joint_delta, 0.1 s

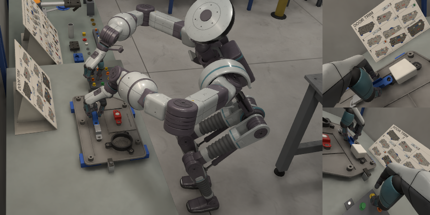R joints 114 57 -73 120 70 -66 30, 702 -138 63, 0 0 -100, 82 58 0, 14, tips 21 34 153, 23 81 154, 8 55 93. L joints -27 129 63 125 63 -72 89, 704 171 82, 0 0 -100, -99 -16 0, 10, tips 22 -37 153, 24 -78 155, 9 -56 78. Torso joints 281. Base. Camera 717 1616 1348, -17 -75 -64, -98 14 10

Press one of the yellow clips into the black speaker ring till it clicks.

R500500500500500500500501t500500500i500500500m500500500 L496501497501493503504490t503489497i501511497m500501501 B500500500
